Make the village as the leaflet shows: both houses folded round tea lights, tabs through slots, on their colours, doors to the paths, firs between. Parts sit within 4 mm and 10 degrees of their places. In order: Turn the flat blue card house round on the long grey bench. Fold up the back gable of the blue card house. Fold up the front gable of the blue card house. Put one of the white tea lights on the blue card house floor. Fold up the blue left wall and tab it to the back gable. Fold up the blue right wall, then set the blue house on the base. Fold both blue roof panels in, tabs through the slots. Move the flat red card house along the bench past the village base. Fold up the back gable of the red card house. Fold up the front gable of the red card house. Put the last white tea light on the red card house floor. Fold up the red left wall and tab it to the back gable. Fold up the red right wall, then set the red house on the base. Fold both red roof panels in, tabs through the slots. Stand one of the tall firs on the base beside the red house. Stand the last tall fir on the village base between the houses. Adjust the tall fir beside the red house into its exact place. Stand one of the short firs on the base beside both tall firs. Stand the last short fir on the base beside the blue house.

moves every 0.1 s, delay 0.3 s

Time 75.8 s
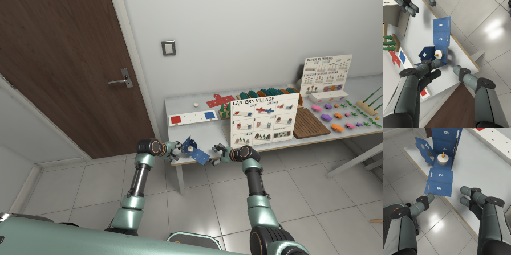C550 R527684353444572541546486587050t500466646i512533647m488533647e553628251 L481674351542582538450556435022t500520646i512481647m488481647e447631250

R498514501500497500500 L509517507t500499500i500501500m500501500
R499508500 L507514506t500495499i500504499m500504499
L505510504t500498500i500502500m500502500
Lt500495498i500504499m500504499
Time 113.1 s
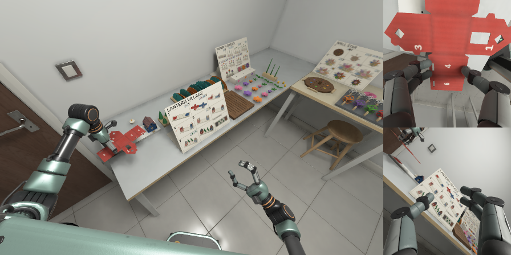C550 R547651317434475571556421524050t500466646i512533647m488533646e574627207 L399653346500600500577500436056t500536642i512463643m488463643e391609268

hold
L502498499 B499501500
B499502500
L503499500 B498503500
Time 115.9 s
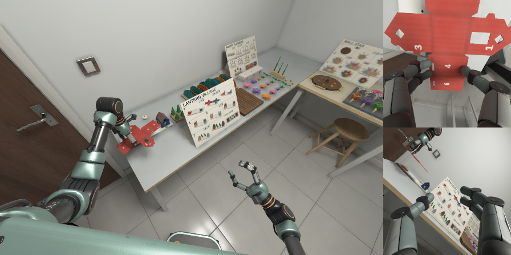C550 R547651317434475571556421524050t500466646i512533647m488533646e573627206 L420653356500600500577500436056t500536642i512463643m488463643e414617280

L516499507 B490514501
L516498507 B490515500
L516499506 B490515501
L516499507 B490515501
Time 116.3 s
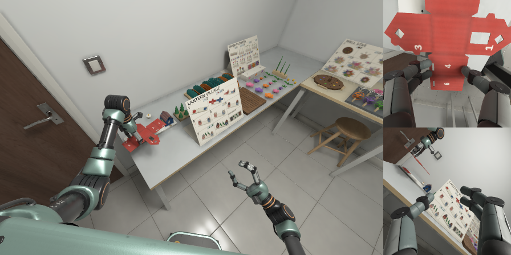C550 R547651317434475571556421524050t500466646i512533647m488533646e572627206 L427653360500600500577500436056t500536642i512463643m488463643e421617283

L516499508 B490515501
L517499508 B490515500
L516499507 B490514500
L516499507 B490515501
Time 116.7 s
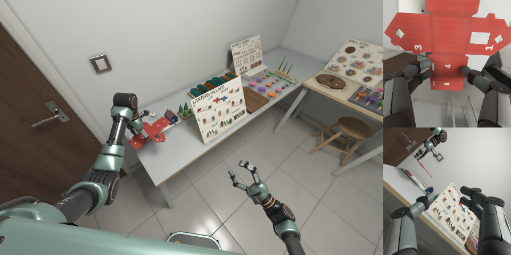C550 R547651317434475571556421524050t500466646i512533647m488533646e572627206 L434653363500600500577500436056t500536642i512463643m488463643e428616287

L517498507 B490515501
L517499507 B490515501
L516500507 B490515500
L516499508501501500500 B490515500
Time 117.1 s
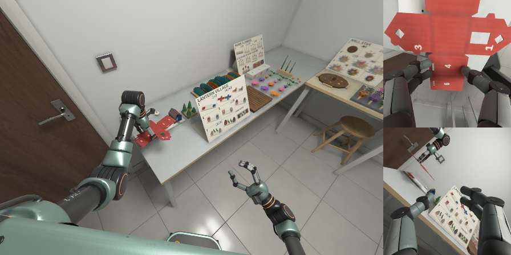C550 R547651317434475571556421524050t500466646i512533647m488533646e572627206 L441653367500600500577500436056t500536642i512463643m488463643e434615290

L516499507 B490515501
L516498507 B490514501
L516498507 B490515501
L515499507 B490514500
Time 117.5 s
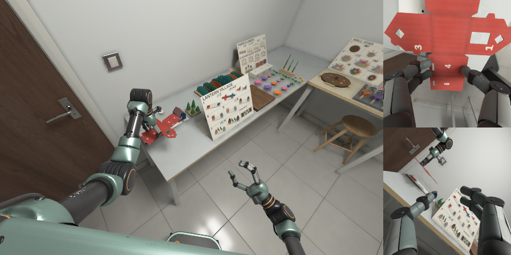C550 R547651317434475571556421524050t500466646i512533647m488533646e572627206 L448653370500600501576500435056t500536642i512463643m488463643e440612293

L515499506 B491514500
L514499506 B491513501
L515499506 B491513501
L515500506 B491513501
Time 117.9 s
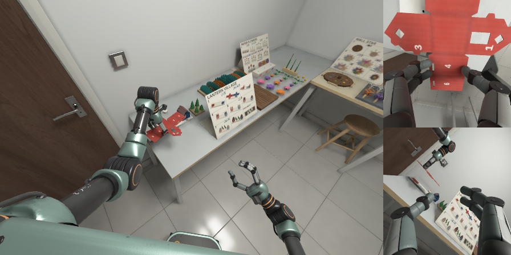C550 R547651317434475571556421524050t500466646i512533647m488533646e572627206 L455653374500600501576500435056t500536642i512463643m488463643e445610296

L513498506 B492513500
L513498506 B492512500
L513499506 B492512500
L512499505 B492512501
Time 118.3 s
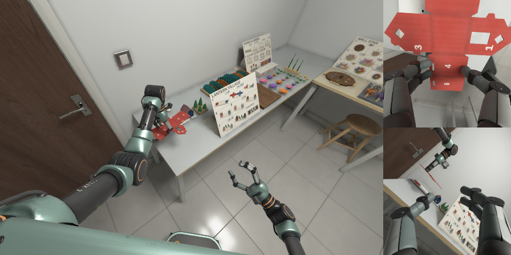C550 R547651317434475571556421524050t500466646i512533647m488533646e572627206 L460653377500600501576501435056t500536642i512463643m488463643e449606298

L512498504 B492511501
L511499504 B493510501
L511499504 B493510500
L510499505 B494510500
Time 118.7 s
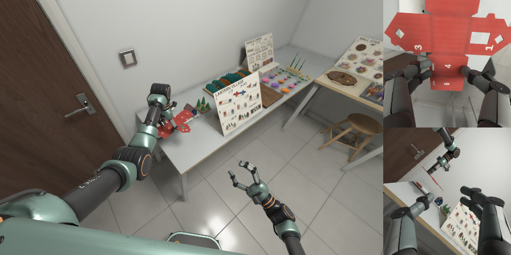C550 R547651317434475571556421524050t500466646i512533647m488533646e572627206 L466653379500600501576501435056t500536642i512463643m488463643e452603301

L510499504 B494509500
L508498504 B494508501
L508499503 B494508501
L508498503500500500500 B495508500
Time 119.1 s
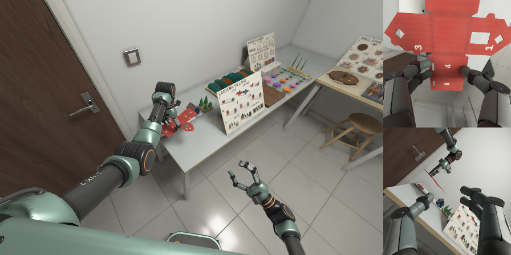C550 R547651317434475571556421524050t500466646i512533647m488533646e573627206 L471653382500600501576501435056t500536642i512463643m488463643e455599303

L507499502 B496507500
L506499502 B496506500
L506499502 B496505500
L506499502 B497505500
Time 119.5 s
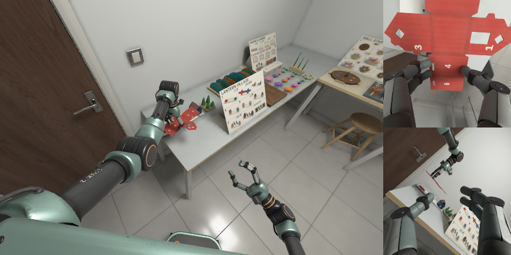C550 R547651317434475571556421524050t500466646i512533647m488533646e573627207 L474653384500600500576500435056t500536642i512463643m488463643e457596306

L505498501 B497505501
L503499500 B497504500
L501499500 B498503500
L502499500 B499502500
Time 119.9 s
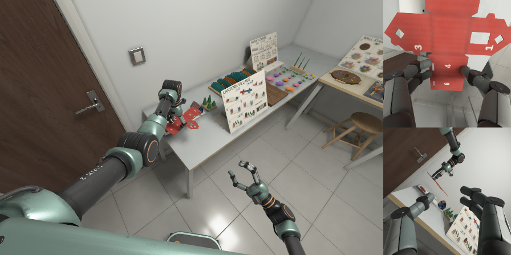C550 R547651317434475571556421524050t500466646i512533647m488533646e573627206 L477653385500600500576500435056t500536642i512463643m488463643e458593307

B499502500
L501499500
hold
hold
